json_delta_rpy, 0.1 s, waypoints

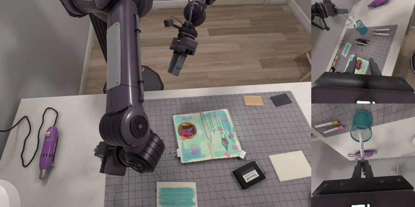R 466 -515 213, -62 -32 -72, 54 -84 -9, 10. L 448 -139 217, 20 -74 -64, -72 33 -61, 37. Camera 656 -494 718, -30 36 -88, 76 65 1

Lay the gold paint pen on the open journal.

{"right": {"position": {"x": -3.7, "y": -3.6, "z": -65.5}, "rotation": {"roll": 0.1, "pitch": 0.0, "yaw": 0.0}, "grip": 0.00}, "left": {"position": {"x": -25.5, "y": -38.1, "z": -27.2}, "rotation": {"roll": -3.0, "pitch": 8.3, "yaw": 12.4}, "grip": 0.23}}
